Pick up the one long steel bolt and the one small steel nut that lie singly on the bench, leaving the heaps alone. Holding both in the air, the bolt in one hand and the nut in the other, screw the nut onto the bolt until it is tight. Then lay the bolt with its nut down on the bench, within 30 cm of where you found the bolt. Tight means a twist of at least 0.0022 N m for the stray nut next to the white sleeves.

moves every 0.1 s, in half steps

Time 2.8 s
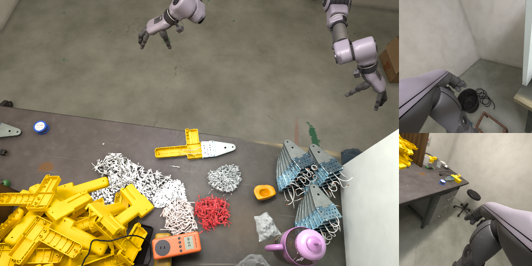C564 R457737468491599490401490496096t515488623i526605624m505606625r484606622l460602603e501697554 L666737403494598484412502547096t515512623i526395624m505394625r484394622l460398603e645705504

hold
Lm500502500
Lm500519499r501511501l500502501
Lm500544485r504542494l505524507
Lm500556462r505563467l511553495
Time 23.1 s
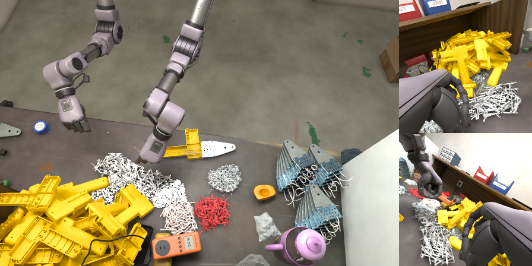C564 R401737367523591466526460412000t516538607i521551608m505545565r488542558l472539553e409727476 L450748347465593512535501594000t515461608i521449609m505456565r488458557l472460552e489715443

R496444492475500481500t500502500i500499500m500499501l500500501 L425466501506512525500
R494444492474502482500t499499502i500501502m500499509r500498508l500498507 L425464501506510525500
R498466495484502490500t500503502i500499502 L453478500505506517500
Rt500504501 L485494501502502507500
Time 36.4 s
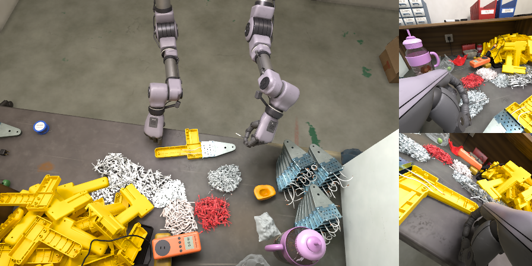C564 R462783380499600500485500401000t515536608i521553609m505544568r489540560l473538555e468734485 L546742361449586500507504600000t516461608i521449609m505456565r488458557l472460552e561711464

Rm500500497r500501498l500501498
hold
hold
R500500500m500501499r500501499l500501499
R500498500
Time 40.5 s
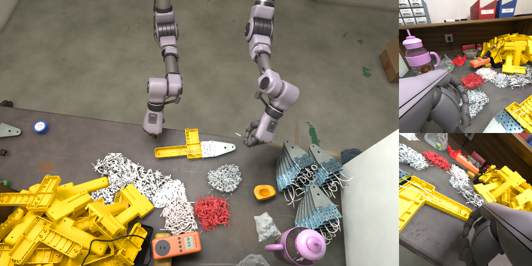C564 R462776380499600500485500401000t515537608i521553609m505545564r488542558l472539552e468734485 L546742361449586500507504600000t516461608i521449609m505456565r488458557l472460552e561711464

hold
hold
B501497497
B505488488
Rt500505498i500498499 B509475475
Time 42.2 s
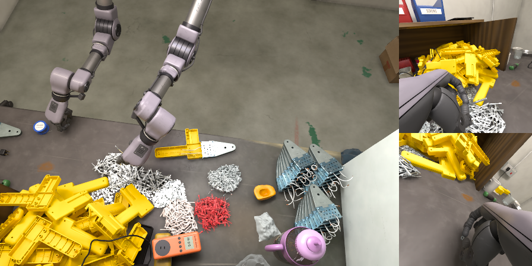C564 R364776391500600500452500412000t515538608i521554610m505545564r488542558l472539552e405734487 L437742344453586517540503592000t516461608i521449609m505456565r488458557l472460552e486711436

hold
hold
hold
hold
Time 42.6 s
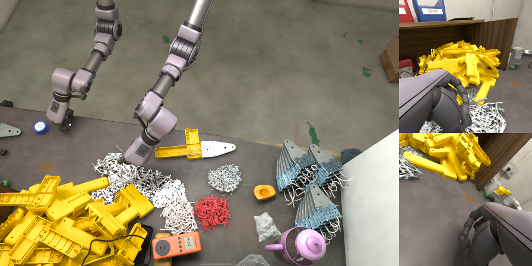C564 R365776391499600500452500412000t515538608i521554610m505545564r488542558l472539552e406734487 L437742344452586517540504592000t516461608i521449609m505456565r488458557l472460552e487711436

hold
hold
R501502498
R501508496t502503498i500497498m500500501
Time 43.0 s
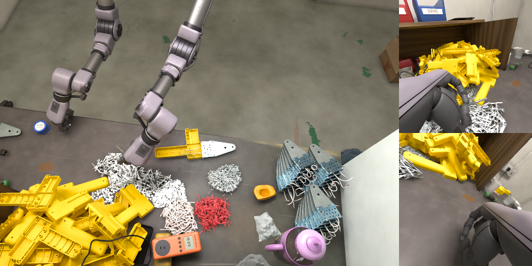C564 R365776390499600501452500412000t515538608i521554610m505545564r488542558l472539552e406734487 L437742344452586517540504592000t516461608i521449609m505456565r488458557l472460552e487711436

R502512494t502502499r500500501l500500501
R503512492i500497499m500499502r500499502
R503514491t501502499i500498499m500499502l500500502
R504516489m500499503r500499502l500499502
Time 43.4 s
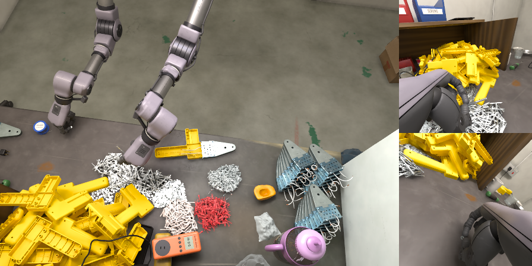C564 R365779389500600501452500412000t516537608i521553610m505544566r488541559l473539553e406734486 L437742344452586517540504592000t516461608i521449609m505456565r488458557l472460552e487711436

R503514491t500502499
R502512494m500500502r500500502
Rl500500501
hold
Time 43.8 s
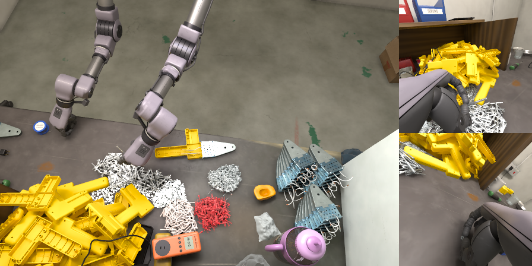C564 R366781387499600501452500412000t515538608i521553610m505543569r489541561l473538555e406733484 L437742344452586517540504592000t516461608i521449609m505456565r488458557l472460552e487711436

Rm500500501
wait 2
R501500496500496500500
R503500492500490500500
R504500489500486500500
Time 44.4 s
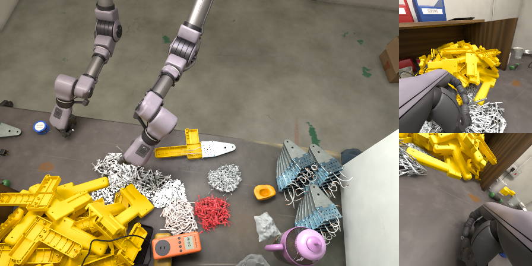C564 R366781387499600501455500411000t515538608i521553610m505543570r489541561l473538556e406733484 L437742344452586517540504592000t516461608i521449609m505456565r488458557l472460552e487711436

R505500485500482500500
R508500484500480500500
R508500484498478499500
R508502484498478499500
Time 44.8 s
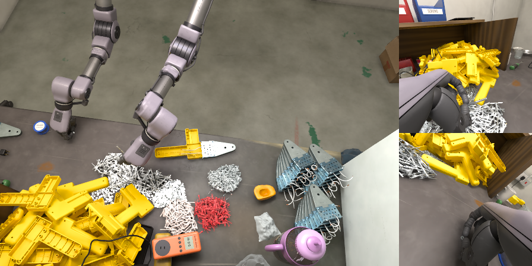C564 R368781383500600500469500405000t515538608i521553610m505543570r489541561l473538556e404732482 L437742344452586517540504592000t516461608i521449609m505456565r488458557l472460552e487711436

R508500484500478500500
R509500482500478500500
R506500483501478498500
R505500487501482498500
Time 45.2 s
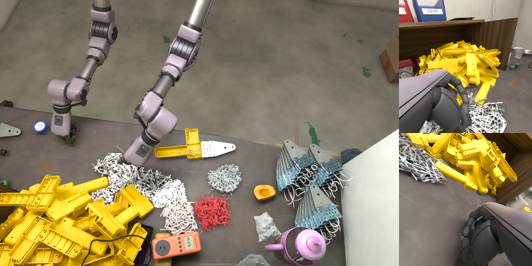C564 R369782380500600500485500401000t515538608i521553610m505543570r489541561l473538556e402730478 L437742344452586517540504592000t516461608i521449609m505456565r488458557l472460552e487711436

R504500489500484500500
R505502491500488500500
R505500493500492500500t500501500r500500501
Rl500500501
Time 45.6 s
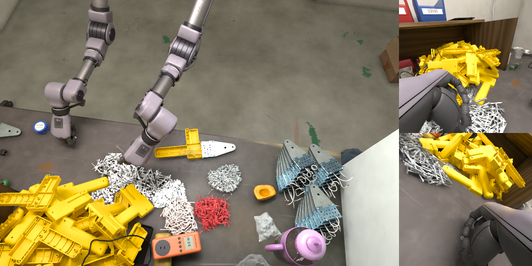C564 R370782378500600500495500400000t515537608i521553610m505543570r489541562l473538556e400729476 L437742344452586517540504592000t516461608i521449609m505456565r488458557l472460552e487711436

hold
hold
R503500499
R506500494 B500500497
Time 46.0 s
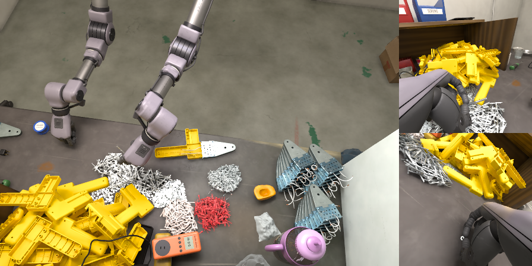C564 R371782377500600500495500400000t515537609i521553609m505543570r489541562l473539557e401729476 L437742344452586517540504592000t516461608i521449609m505456565r488458557l472460552e487711436

R515500488500498500500 B500500493
R520500486500494500500 B499500490
R523500483500494500500 B499500487
R531500479500494500500 B500500484
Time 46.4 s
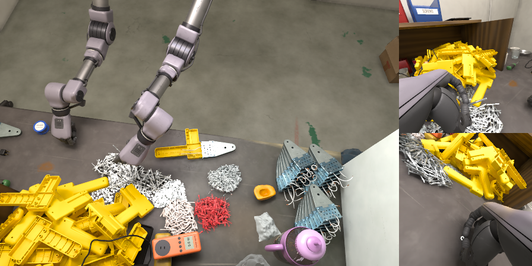C564 R371782377500600500495500400000t515537609i521553609m505543570r489541562l473539557e402727475 L433742345453586519542504591000t516461608i521449609m505456565r488458557l472460552e484711436

R537500475500492500500 B500500482
R539498469498492499500 B499500481
R540500470500492500500 B499500480
R544502473500492500500 B499500478
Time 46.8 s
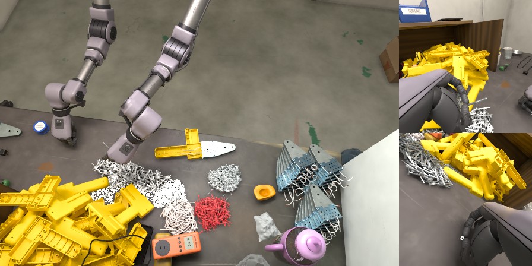C564 R371781377500600500495500400000t515537609i521553609m505543570r489541562l473539557e403725474 L424742347454586521547504588000t516461608i521449609m505456565r488458557l472460552e480711435

R545498469500490500500t501502499 B499500478
R543500469500490500500 B500500478
R540500470500492500500 B500499479
R540500472500492500500 B499499480
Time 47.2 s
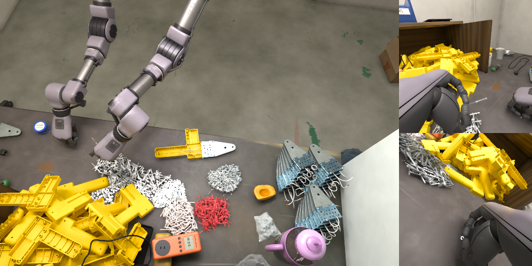C564 R371782377500600500495500400000t516537609i521553609m505543570r489541562l473539557e404721473 L412742351456586524553504585000t516461608i521449609m505456565r488458557l472460552e475711435

R534498476500492500500 B499500482
R530500481500494500500 B499500485
R526500482500496500500 B500500488
R520500486500496500500 B500500491
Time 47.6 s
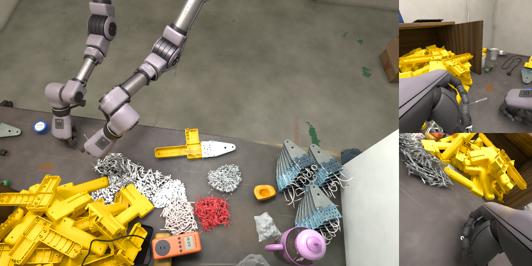C564 R371781377500600500496500400000t516537609i521553609m505543570r489541562l473539557e405718472 L405742354457586526557504582000t516461608i521449609m505456565r488458557l472460552e471711435

R512500491 B500500493
hold
hold
hold
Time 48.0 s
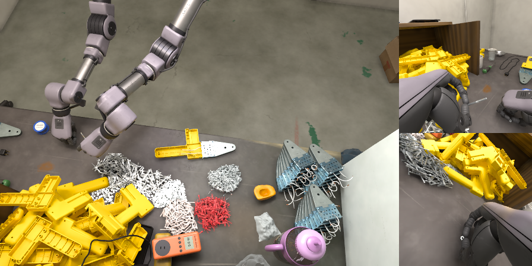C564 R371782377500600500495500400000t516537609i521553609m505543570r489541562l473539557e405717472 L402742355457586527558504581000t516461608i521449609m505456565r488458557l472460552e470711435

hold
R500500500
R500498500e504514501 L500498500e498510499
Re506524502 L500498500e496518499
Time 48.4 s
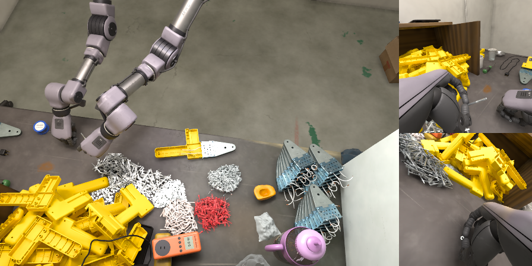C564 R371781377500600500495500400000t516537609i521553609m505543570r489541562l473539557e405718472 L402742355457586527558504581000t516461608i521449609m505456565r488458557l472460552e470712435

Re506530502 Le496522499
Re506530502 Le495522496
Re506534502 Le495526496
Re506538500 Le495530496
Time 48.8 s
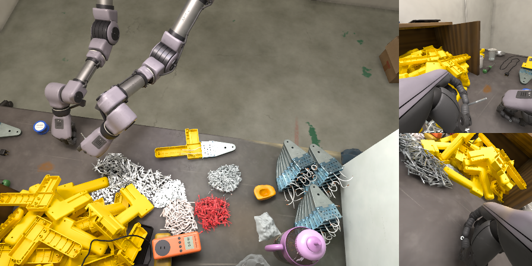C564 R371781377500600500495500400000t516537609i521553609m505543570r489541562l473539557e406725472 L402742355457586527558504581000t516461608i521449609m505456565r488458557l472460552e469717434

Re504540499 L500498500e494530494
Re505540498 Le494530494
Re503540497 Le494530494
Re503538497 Le494528494
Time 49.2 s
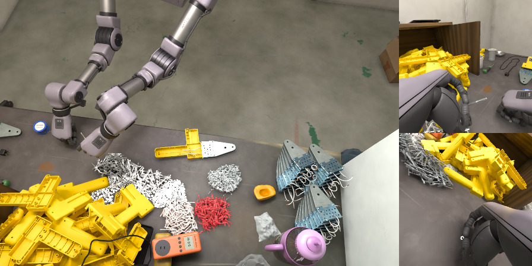C564 R371781377500600500495500400000t516537609i521553609m505543570r489541562l473539557e407734472 L402742355457586527558504581000t516461608i521449609m505456565r488458557l472460552e468724433

Re502536494 L500500500e494528492
Re502534494 Le494526492
Re502530494 Le494524494
R500500500e501524496 Le496518494
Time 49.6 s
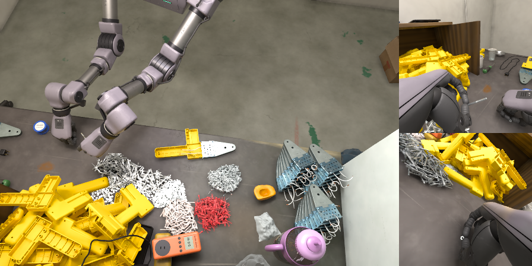C564 R371781377500600500495500400000t516537609i521553609m505543570r489541562l473539557e408742471 L402742355457586527558504581000t516461608i521449609m505456565r488458557l472460552e466730432

Re499520496 L500500500e496514494
L500502500e497512497
Le499508497
hold
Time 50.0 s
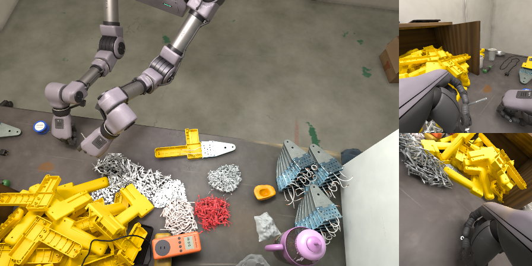C564 R371781377500600500495500400000t516537609i521553609m505543570r489541562l473539557e408745471 L402742355457586527558504581000t516461608i521449609m505456565r488458557l472460552e466732431

R500502500
hold
R500502500
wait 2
R500502500
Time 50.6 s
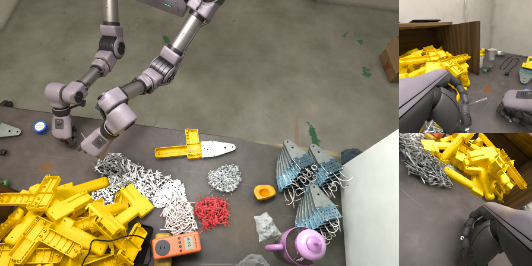C564 R371781377500600500495500400000t516537609i521553609m505543570r489541562l473539557e408745471 L402742355457586527558504581000t516461608i521449609m505456565r488458557l472460552e466732431

R500506500
R500506500
R500506500
R500504500
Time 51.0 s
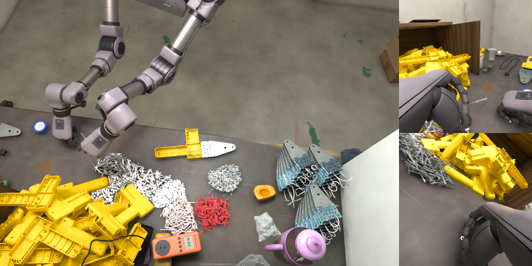C564 R371783377500600500495500400000t516537609i521553609m505543570r489541562l473539557e408745471 L402742355457586527558504581000t516461608i521449609m505456565r488458557l472460552e466732431

R500504500
R500504500
R500504500
R500504500
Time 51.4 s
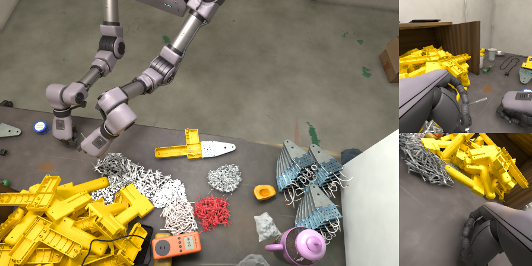C564 R371783377500600500495500400000t516537609i521553609m505543570r489541562l473539557e408745471 L402742355457586527558504581000t516461608i521449609m505456565r488458557l472460552e466732431

R500504500
R500500500
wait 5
R499500502t500501499i500499500
Rt500501500i500499500
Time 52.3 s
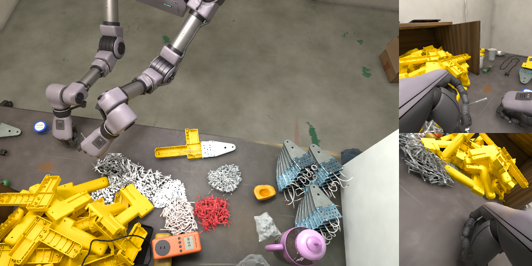C564 R371783377500600500495500400000t516537609i521553609m505543570r489541562l473539557e408745471 L402742355457586527558504581000t516461608i521449609m505456565r488458557l472460552e466732431

Rt500499500i500501500
hold
Rt500498500i500502500
Rt500496500i500506500m500500502r500500501l500500501
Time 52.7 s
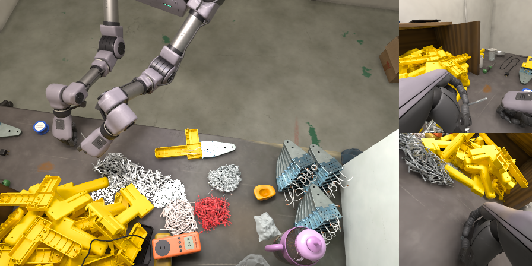C564 R371783377500600500495500400000t515536609i521554609m505543570r489541562l473539557e408745471 L402742355457586527558504581000t516461608i521449609m505456565r488458557l472460552e466732431

Rt500494500i501508500m500500503r500499502l500499502
Rm500500503r500499503l500499502
Rm500500503l500499502
hold
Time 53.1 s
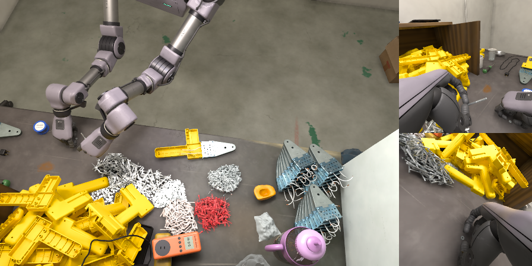C564 R371783377500600500495500400007t515530609i522562609m505543574r489540565l473537559e408745471 L402742355457586527558504581000t516461608i521449609m505456565r488458557l472460552e466732431

Rt500501500r500500501
R500498500t500501500
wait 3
R501500498
R503502499
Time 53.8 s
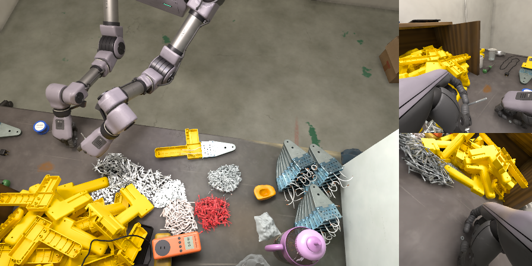C564 R371783377500600500495500400006t515531609i522562609m505543574r489540566l473537559e408745471 L402742355457586527558504581000t516461608i521449609m505456565r488458557l472460552e466732431

R504502499
R504504501
R502504501
R500504500
R500504500t500502500i500497500
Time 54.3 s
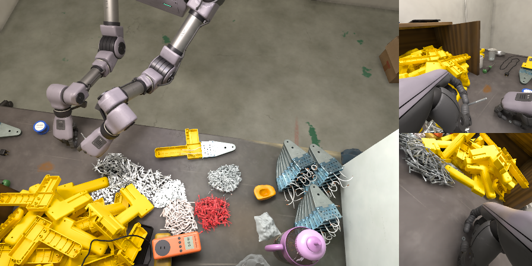C564 R372783377500600500495500400006t515531608i522562609m505543574r489540566l473537559e408745471 L402742355457586527558504581000t516461608i521449609m505456565r488458557l472460552e466732431

Rt500504500i500496500
Ri500496500
Rt500503500i500496500
Rt500502501i500496501
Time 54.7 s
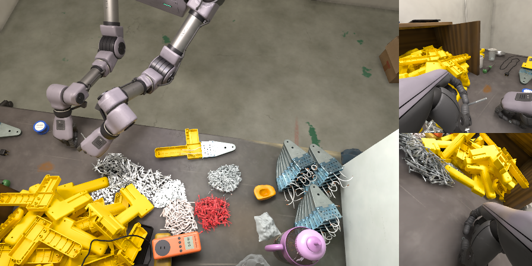C564 R372784377500600500495500400001t516535608i522557609m505543574r489540566l473537559e408745471 L402742355457586527558504581000t516461608i521449609m505456565r488458557l472460552e466732431

Rt500502501i500496501
Rt500503500i500496500
Rt500504500i500495500
Rt500501500i500498500
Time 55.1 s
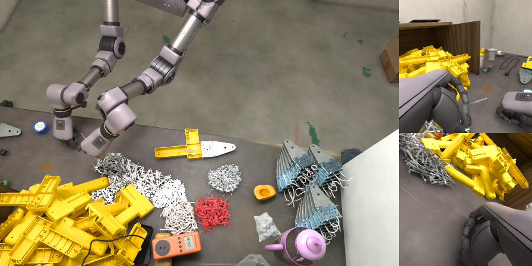C564 R372783377500600500495500400000t515537608i521553610m505543574r489540566l473537559e408745471 L402742355457586527558504581000t516461608i521449609m505456565r488458557l472460552e466732431

Rt500501499i500498499m500500499r500500499
Rt501503498i500497497m500500497r500500497l500500498
hold
Rt501505498i500496498m500500497r500500497l500500497
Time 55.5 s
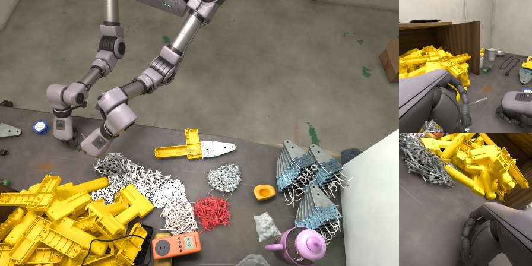C564 R372783377500600500495500400000t515537608i521553609m505543572r489540564l473537558e408745471 L402742355457586527558504581000t516461608i521449609m505456565r488458557l472460552e466732431

Rt501504499m500500497r500500497
hold
Rm500500497r500500497l500500498
hold
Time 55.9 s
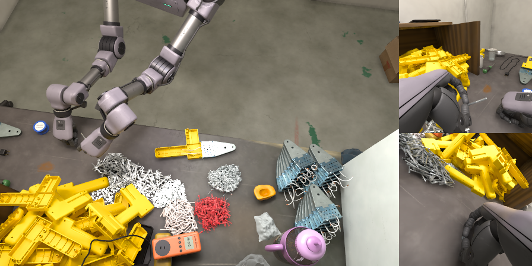C564 R372783377500600500495500400000t515537608i521553609m505543568r489540560l473537555e408745471 L402742355457586527558504581000t516461608i521449609m505456565r488458557l472460552e466732431

Rm500500497r500501498l500500498
hold
Rm500501498r500501498l500501498
hold
Rm500501499r500501499
Rt501503499i500497499r500501501l500501500
Rm500500501
Rt501502499i500498499m500499502r500499502l500500501
